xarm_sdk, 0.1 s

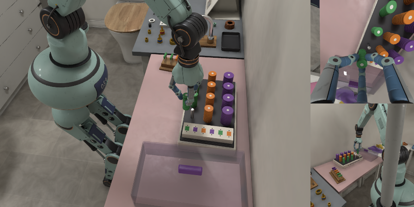R 449 -197 167, -1 -1 -100, 98 -17 -1, 18, tips 0 -17 145, 14 8 146, -15 8 146. Base. Camera 499 -810 814, -17 65 -74, 98 18 -7
arm.set_servo_cartesian([448.9, -196.7, 167.1, -179.4, 0.4, 79.9])
arm.set_gripper_position(105)
arm.move_thumb(0.0, -17.0, 145.4)
arm.move_index(13.9, 8.2, 145.7)
arm.move_middle(-15.1, 8.0, 145.6)
base.move(0.0, 0.0, 0.0)

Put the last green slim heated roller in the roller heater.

arm.set_servo_cartesian([466.6, -183.7, 174.1, -179.7, 0.1, 80.0])
arm.set_gripper_position(18)
arm.move_thumb(0.0, -8.7, 141.6)
arm.move_index(2.9, 0.2, 139.7)
arm.move_middle(-2.2, 1.5, 138.9)
